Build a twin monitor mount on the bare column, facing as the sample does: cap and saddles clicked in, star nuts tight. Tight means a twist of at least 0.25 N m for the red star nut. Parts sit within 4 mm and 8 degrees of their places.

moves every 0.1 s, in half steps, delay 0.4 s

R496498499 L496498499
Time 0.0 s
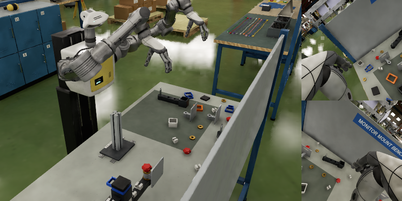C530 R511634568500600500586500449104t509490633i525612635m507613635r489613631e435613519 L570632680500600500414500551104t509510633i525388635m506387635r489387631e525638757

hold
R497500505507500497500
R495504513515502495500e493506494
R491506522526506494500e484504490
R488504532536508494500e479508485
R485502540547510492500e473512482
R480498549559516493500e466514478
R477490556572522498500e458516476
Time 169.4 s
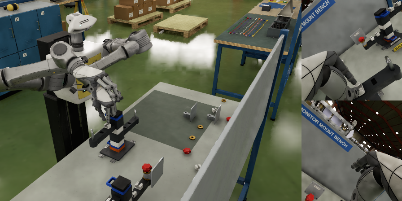C530 R463627473535589472577455454104t509490633i525612635m506613635r489613631e341622493 L453681523507600499413506550003t516466633i518441637m507453580r489457571e488614600

Lt510454474i511545465m500500496r500500497
L503482507t508463480i508532475m500500497
L511456513498498501500t503485493i502506494m500500501r501500500
L536442529498494501500t498510501i498476503m500500503r500500502
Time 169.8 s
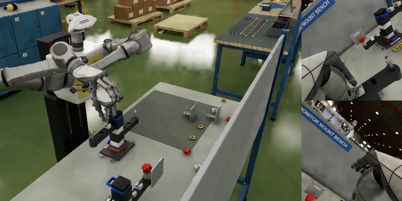C530 R463627473535589472577455454104t509490633i525612635m506613635r489613631e341622493 L453681523507600499413506550000t516465632i519450634m507453580r489457571e488614600

L566444550498488501500t497520503i497468504m500500503r500500503e549468554
L587460565497484503500e564476568
L598480572497484503500t498510501i496487500e571490576
L600498574497482503500i498497499
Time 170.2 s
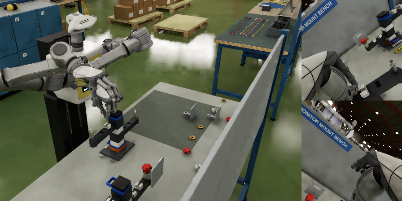C530 R463627473535589472577455454104t509490633i525612635m506613635r489613631e341622493 L457673525506600498412507548000t517460630i523447633m507453579r489457570e492610604

L600508574495482503500t500499500i499500499
L600516573496482501500i500501500
L600520573498482501500
L598524572498482501500e552520584
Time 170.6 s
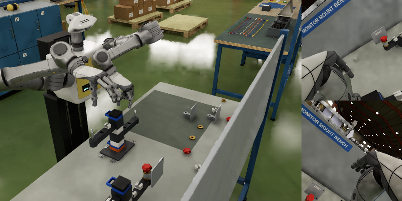C530 R463627473535589472577455454104t509490633i525612635m506613635r489613631e341622493 L477668540504600495407505537026t514478633i517420636m507453580r489457572e507607621

L596526572496482501500t500499501e546522585
L594528571496482501500i500501500e544528586
L596532572496482501500e539532587
L596534572496484501500t500499500
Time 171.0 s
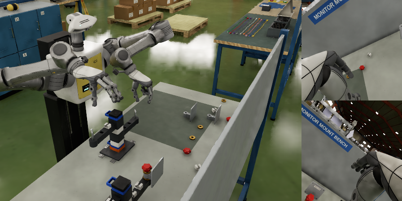C530 R463627473535589472577455454104t509490633i525612635m506613635r489613631e341622493 L499673555503600492403505524025t514478634i517421636m507453580r489457572e520611640

L594534571496484501500
L594536571496482501500
L593536569496482501500e514532579
L595538569496484501500e509530578
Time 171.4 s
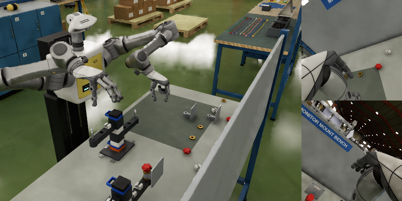C530 R463627473535589472577455454104t509490633i525612635m506613635r489613631e341622493 L520680570503599488401504511023t514477634i517422636m507453580r489457572e529618660

L593540569494484499500e506534573
L593540569494484499500e503534568
L593542569494482499500e501534560
L593544569494482499500e499532557
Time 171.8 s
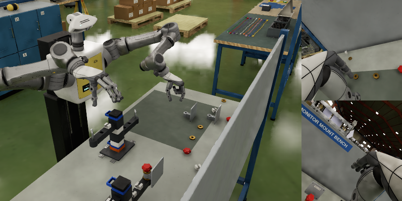C530 R463627473535589472577455454104t509490633i525612635m506613635r489613631e340622493 L539687583503599486400503499023t514476634i517422636m507453580r489457572e532623675

L591544568494484499500
L591544568494484499500
L591546568494484499500
L589548566494484499500e496526528
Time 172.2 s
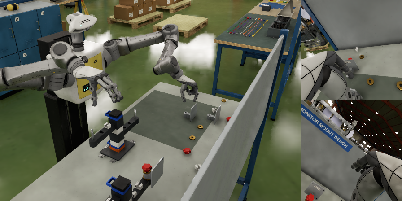C530 R463627473535589472577455454104t509490633i525612635m506613635r489613631e340622493 L562698600505598482401502485023t514476634i517422636m507453580r489457572e532632693

L589550566494484499500
L584550561494484499500
L576546554495486497500
L558542544497488497500
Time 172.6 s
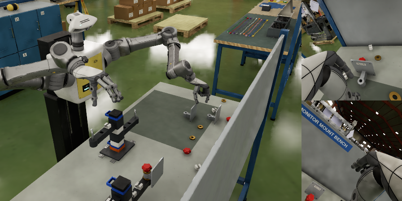C530 R463627473535589472577455454104t509490633i525612635m506613635r489613631e341622493 L582708614507597479404501473023t514476634i517422636m507453580r489457572e531638703

L542538532499492498500
L525526516499494498500e504512493
L509510506
hold
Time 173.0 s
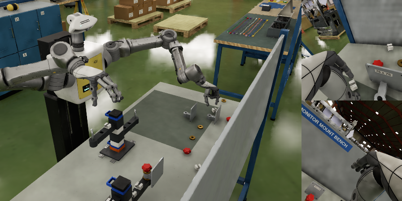C530 R463627474535589472577455454104t509490633i525612635m506613635r489613631e341623493 L599719626510597477407501463023t514476634i517422636m507453580r489457572e531645706

hold
hold
hold
L498498500
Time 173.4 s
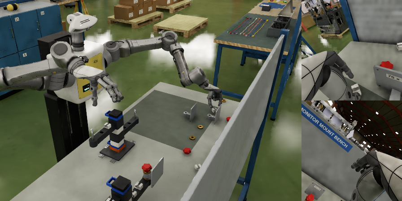C530 R463627473535589472577455454104t509490633i525612635m506613635r489613631e341622493 L603722629511597477408501461023t514476634i517422636m507453580r489457572e531646705

L499496498
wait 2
L498500501
L495510503
L495522505
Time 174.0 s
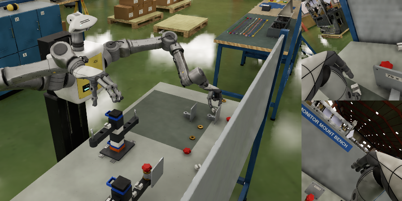C530 R463627473535589472577455454104t509490633i525612635m506613635r489613631e341622493 L603722628511597477408501461023t514476634i517422636m507453580r489457572e531646705

L497524503
L500520502
L500516502
L498510501
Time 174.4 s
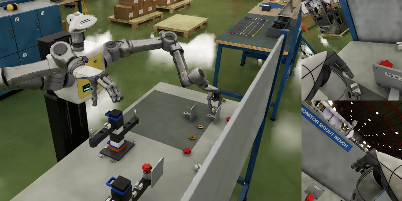C530 R463627473535589472577455454104t509490633i525612635m506613635r489613631e341622493 L602725628511597477408501461023t514476634i517422636m507453580r489457572e531648705

hold
hold
hold
hold
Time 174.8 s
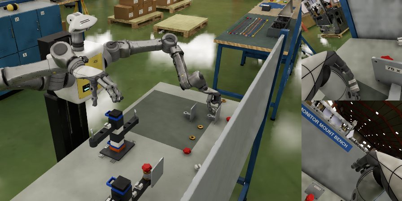C530 R463627473535589472577455454104t509490633i525612635m506613635r489613631e341622493 L602729628511597477408501461023t514476634i517422636m507453580r489457572e532650705

Lt500498500i499503500
Lt501495500i500506500
Lt501495500i500506500
Lt501495500i500507500
Lt501495500i500506500
Lt501496500i500507500
Lt500499499i500503499
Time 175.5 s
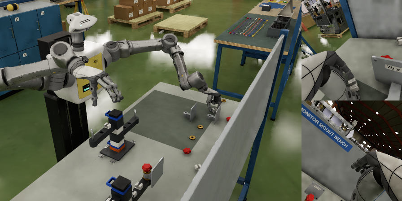C530 R463627473535589472577455454104t509490633i525612635m506613635r489613631e341622493 L602729628511597477408501461020t514475634i516424636m507453580r489457572e532650705

Lt501489497i502513496m500500498r500500498
Lt502478493i504522492m500500496r500500497
Lt503471490i505527489r500500497
Lt503471490m500500497r500500497
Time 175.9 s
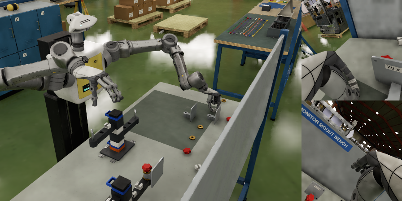C530 R463627473535589472577455454104t509490633i525612635m506613635r489613631e341622493 L602729628511597477408501461012t515470635i516431636m507453580r489457572e532650705

Lt503471490i503527488m500500497r500500497
Lt503472490i500528488m500500497r500500497
Lt503472490m500500497r500500497
Lt503471490i504527489m500500497r500499497
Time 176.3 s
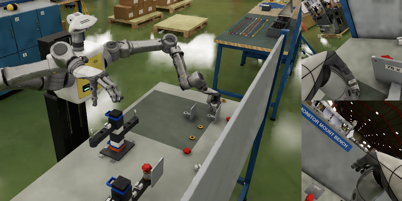C530 R463627473535589472577455454104t509490633i525612635m506613635r489613631e341622493 L602729628511597477408501461010t515469634i519433636m507453577r489456569e532650705

L498494500t503472489m500500497r500499497
L487474493500502500500t504472490i500528488m500500497r500499497
L473450483500504500500t504472490m500499497r500499498
L450434466500508500500
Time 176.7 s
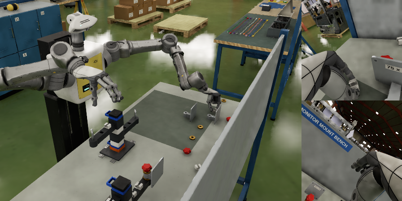C530 R463627473535589472577455454104t509490633i525612635m506613635r489613631e341622493 L602729628511597477408501461009t515469634i519433636m507453573r489456565e532650705

L428430448500512500500r500498499e500464492
L416434439500514500500e501462486
L412438436500514502500e503468480
L410444436501514502500e504474474
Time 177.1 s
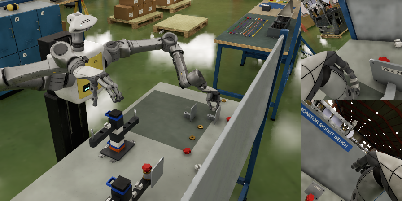C530 R463627473535589472577455454104t509490633i525612635m506613635r489613631e341622493 L599723626511597476407501462009t516468634i522433636m507452569r489455561e531648705

L410448436501516502500e505472462
L409450434501516502500t507472490e506470456
L407450433500516500500t507472490
L405454433500516500500t507472490
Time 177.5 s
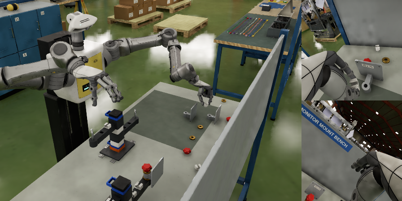C530 R463627473535589472577455454104t509490633i525612635m506613635r489613631e340622493 L582709614509596475404502471009t516468634i521433636m507452568r489453560e531640704

L405456433500516502500t508472490
L407458431500516502500t508472489e503472433
L407460433501516502500t508472489e500468428
L405460433501516502500t509472489e499472426
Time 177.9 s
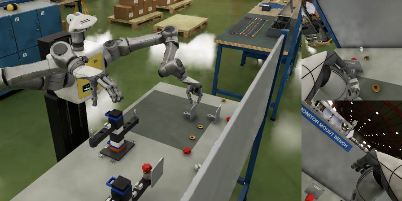C530 R463627473535589472577455454104t509490633i525612635m506613635r489613631e341622493 L560697597506597475401502484009t516468634i521433636m507452568r489453560e532633693

L407460433500516500500t509472489e496476421
L407464433500516500500t509473490i501529487e490472418
L405466433500516502500t509473490
L405466433500516502500t509472490i502528488
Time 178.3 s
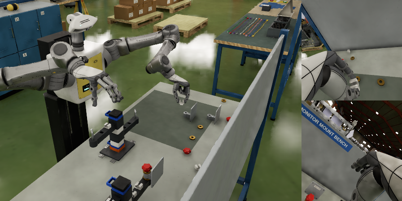C530 R463627473535589472577455454104t509490633i525612635m506613635r489613631e341622493 L542689584503597475400502494009t516468634i521433636m507452568r489453560e533628682

L405468433500516500500t510472489i505527489
L405470433500516500500t510472490e471476411
L405472433500516500500t510472490i499529487e465472414
L403472432500516500500t510473489i499530486
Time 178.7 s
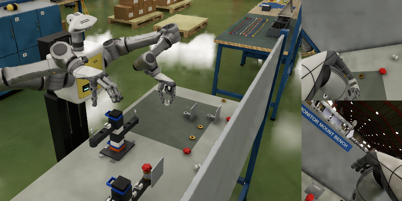C530 R463627473535589472577455454104t509490633i525612635m506613635r489613631e341622493 L521681568500597475400501506010t516468634i516433636m507452568r489453560e531622664

L403476432498516501500t510472490i500529487
L403478432498518501500t511472489i505527489
L403482432500518500500t511472489i505526489e447488418
L403488432500516500500t511472489e441490419
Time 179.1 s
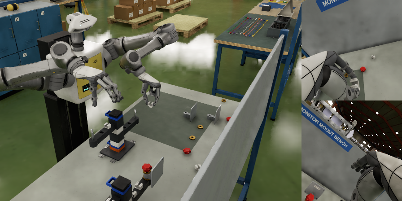C530 R463627473535589472577455454104t509490633i525612635m506613635r489613631e341622493 L498675551497597476402502519009t516468634i519432636m507452568r489453560e522615640

L401492432498516500500t511472490i504527489e438500420
L403502432498516501500t511473490i500530487e438508424
L407512433498516501500t511473490i498531486e437514428
L417528442498514500500t512473490i501529487
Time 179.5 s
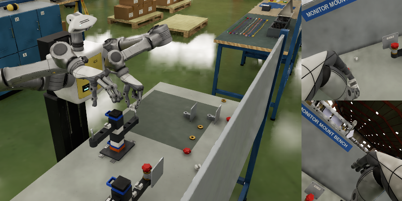C530 R463627473535589472577455454104t509490633i525612635m506613635r489613631e341622493 L479671537494597477405501530010t516468634i517432636m507452568r489453560e514613626

L433542454498512500500t512472489i505527489
L458548470498508501500t512472489
L480546487498504501500t512472490
L494528499t512472490
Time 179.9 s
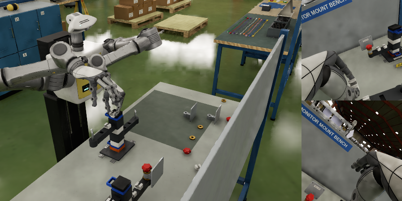C530 R463627473535589472577455454104t509490633i525612635m506613635r489613631e341622493 L455672520491597478410501543009t516468634i516432636m507452568r489453560e496615605

L500508502t512472490
Lt512472490
Lt512472490
Lt512472490
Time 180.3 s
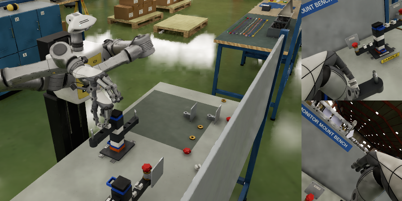C530 R463627473535589472577455454104t509490633i525612635m506613635r489613631e341622493 L447682514490597478412501547009t516468634i517432636m507452568r489453560e492620600

Lt512472490
L501498504t512472490
L503498507t512472490
Lt512472490
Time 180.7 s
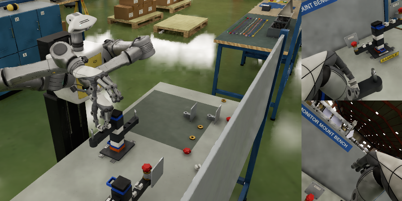C530 R463627473535589472577455454104t509490633i525612635m506613635r489613631e341622493 L447683513490597478412501547009t516468634i517432636m507452568r489453560e492621599

Lt512472490
Lt512472490
Lt512472490
L498500501t512472490
L498504501499500498500t512472490
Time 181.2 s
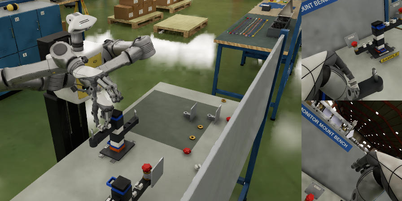C530 R463627473535589472577455454104t509490633i525612635m506613635r489613631e341622493 L447683514490597478412501547009t516468634i517432636m507452568r489453560e493621600

L500504502499498496500t512472490
Lt512472490
L498498501500500500500t512472490
Lt512472490
Lt512472490
Lt512472490
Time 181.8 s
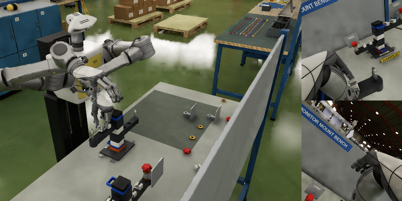C530 R463627473535589472577455454104t509490633i525612635m506613635r489613631e341622493 L447684514491597477412503546009t516468634i517432636m507452568r489453560e492621599

Lt512472490
Lt512472490
Lt512472490
L499498504t512472490
Lt512472490
Lt512472490
Lt512472490
Lt512472490
L500500502t512472490
L501504502t512472490
L500508502t512472490
L499508504t512472490
L499508504t512472490
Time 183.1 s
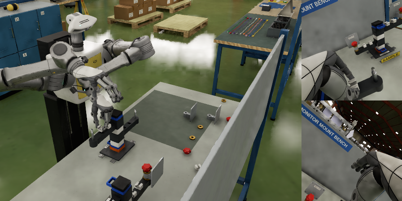C530 R463627473535589472577455454104t509490633i525612635m506613635r489613631e341622493 L447684513491597477412503546009t516468634i517432636m507452568r489453560e492621599

L499508504t512472490
L500508502t512472490e495498497
Lt512472490e495498497
Lt512472490
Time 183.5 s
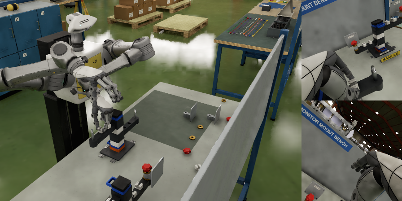C530 R463627473535589472577455454104t509490633i525612635m506613635r489613631e341622493 L447686513491597477411503546009t516468634i517432636m507452568r489453560e492623599

Lt512472490
Lt512472490
L499498504t509479493i503521492
Lt503493498i501507498
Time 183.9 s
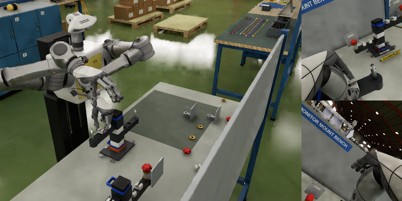C530 R463627473535589472577455454104t509490633i525612635m506613635r489613631e341622493 L447687513491597477411503546009t516468634i517432636m507452568r489453560e492622599

Lt500501500i501500500
Li501500500
Lt500501500i500500499
Li499500500
Lt500502500i500498500
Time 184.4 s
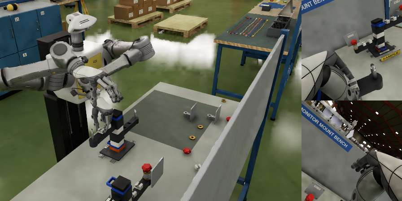C530 R463627473535589472577455454104t509490633i525612635m506613635r489613631e341622493 L447687513491597477412503546011t515469634i517431636m507452568r489453560e492622599

Lt499506500i500494500m500500502r500501503
Lt499505500m500503505r500503506
Lt500502500i500497500m500502508r500503507
Lm500501508r500502507
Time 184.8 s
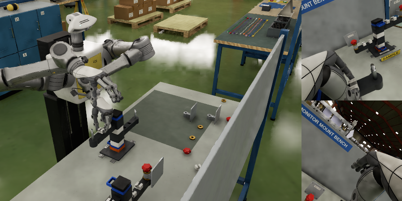C530 R463627473535589472577455454104t509490633i525612635m506613635r489613631e341622493 L447687513491597477412503546013t515470634i516429636m507452568r489453560e492622599

Lm500499506
L500494502r500500503
L499478504m500499502
L499462504
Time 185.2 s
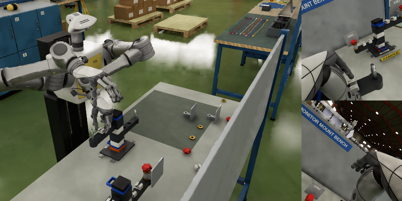C530 R463627473535589472577455454104t509490633i525612635m506613635r489613631e341622493 L447687513491597477412503546019t514474634i517424636m507454576r489456568e492622599

L499470504
hold
hold
hold
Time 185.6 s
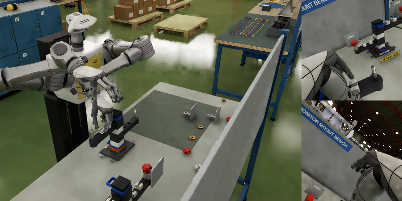C530 R463627473535589472577455454104t509490633i525612635m506613635r489613631e341622493 L447683513491597478412503546019t515474634i517424636m507453580r489457571e492620599

L500498502t500497500i499505499
Lt501496500i500506499
Lt501496500i500505500
L499498504499502498500t501496500i500504500
Li500504500
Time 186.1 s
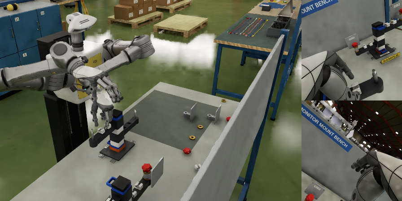C530 R463627473535589472577455454104t509490633i525612635m506613635r489613631e341622493 L447682513491597478411503546018t515474634i517425636m507453580r489456571e492620600

Lt500497500i500505500
L500498502499500498500t500497500i500504500
Lt500497500i500504500
Lt501497500i501505500
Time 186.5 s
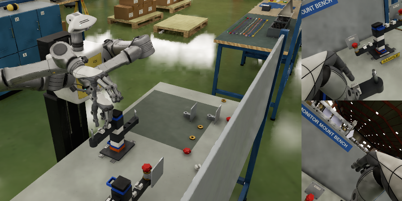C530 R463627473535589472577455454104t509490633i525612635m506613635r489613631e341622493 L447682513492597477412504547010t515469634i517432635m507453580r489456571e492620600

L499498504500502500500t501497500
L499498504499502498500t501497500i501505500
Lt500497500i500505500
L499506504t500497500i500505500
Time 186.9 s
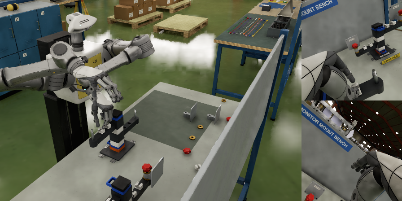C530 R463627473535589472577455454104t509490633i525612635m506613635r489613631e341622493 L447682513493597477412505547005t516466634i517436635m507453580r489456571e491620599

L499512504t500497501i500504500
L500516502t500496501
L500520502t500496500
L500524502t501494500
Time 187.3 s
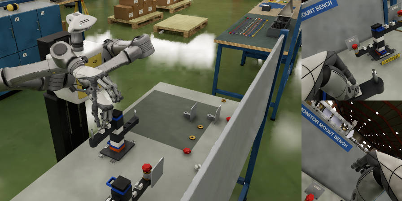C530 R463627473535589472577455454104t509490633i525612635m506613635r489613631e341622493 L448682513494597476412506548000t517462634i518442636m507453580r489456571e491619599

L502528499t502484494i503515494m500500499r500500499
L504530499t504465482i507535480m500500497r500500497
Lt508449463i512551459m500500496r500500497
L505528497t513447457i513553451r500500497
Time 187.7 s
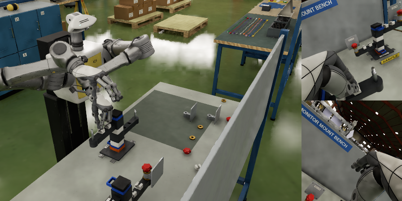C530 R462627474535589472577455454104t509490633i525612635m506613635r489613631e341622493 L447684514494597476413506548000t517457635i518444636m507453580r489456571e492621599

Li514552451m500500497r500500497
Lt511455463i514552455m500500497r500500497
L509524496t510459469i513551460m500500497r500499497
L510526494t508463475i511549466m500500497r500499497
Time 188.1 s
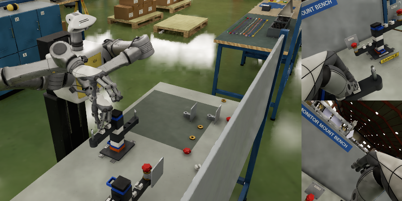C530 R462627474535589472577455454104t509490633i525612635m506613635r489613631e341622492 L446684514493597476413506548000t518452632i518444636m507453576r489456568e492622599

Lt507467479i510545471m500500497
Lt506471483i509541476m500499498r500499498
L509526496t505475487i507537480r500499500
Lt504479490i506532484m500500501
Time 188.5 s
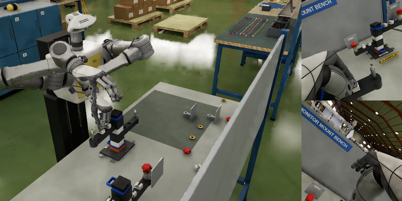C530 R462627474535589472577455454104t509490633i525612635m506613635r489613631e341622492 L446685514494597476413506548000t519450631i518442635m507453572r489456564e492622599

L507526497t502482493i505527488r500500502
L507520497t501486496i503521492m500501502r500501502
L504512499t500491498i502515494m500500503r500501502
L502496500t500494499i501509497r500501502e496490501
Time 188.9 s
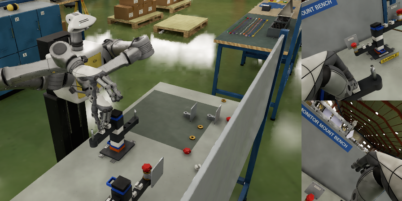C530 R462627474535589472577455454104t509490633i525612635m506613635r489613631e341622492 L447684514494597475413506548000t518453632i518444635m507452570r489455563e492622599

L500482502t500493498m500500503r500501503
L499480504t501492498
Lt501492498i501507498m500500502
Lt501491497i501508497
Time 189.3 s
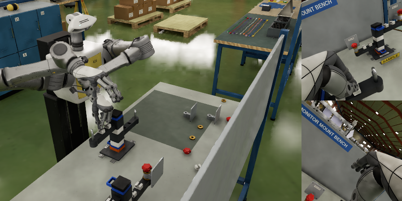C530 R463627473535589472577455454104t509490633i525612635m506613635r489613631e341622492 L447684513493597476412506548000t517457634i518446635m507453573r489456565e492621599

L500498502t501492498i501507498
Lt501494499i501504499m500500501r500500501
Lt500497499i501500500
Lt501496498i501503499m499500500r500499500
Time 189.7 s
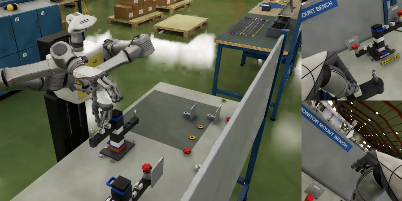C530 R463627473535589472577455454104t509490633i525612635m506613635r489613631e341622493 L447681514494597476412506548000t517457634i518446635m507453576r489456568e491619600

Lm500500499r500499499
Lt501497499i500502499r500500499
hold
hold
